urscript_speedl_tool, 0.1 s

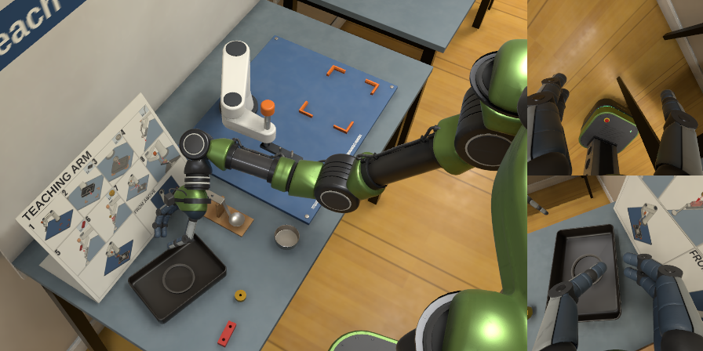R -220 1223 667, -55 70 -47, -65 0 76, 23, tips 0 -20 146, 12 20 146, -12 20 146. L -251 1364 198, -12 99 8, -19 -10 98, 126, tips 0 75 145, 12 -74 147, -12 -74 147. Base. Camera 2092, 1 82 57, 100 -1 0

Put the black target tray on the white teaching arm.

speedl(in_tool([-0.055, -0.009, 0.101, 0.00, 0.00, 0.00]), a=5) # right
rq_move(209) # right
set_thumb([0.000, 0.000, 0.000]) # right
set_index([0.000, 0.000, 0.000]) # right
set_middle([0.000, 0.000, 0.000]) # right
speedl(in_tool([0.000, 0.000, 0.000, 0.00, 0.00, 0.00]), a=5) # left
rq_move(0) # left
set_thumb([0.000, 0.000, 0.000]) # left
set_index([0.000, 0.000, 0.000]) # left
set_middle([0.000, 0.000, 0.000]) # left
set_base([0.000, 0.000, 0.00])
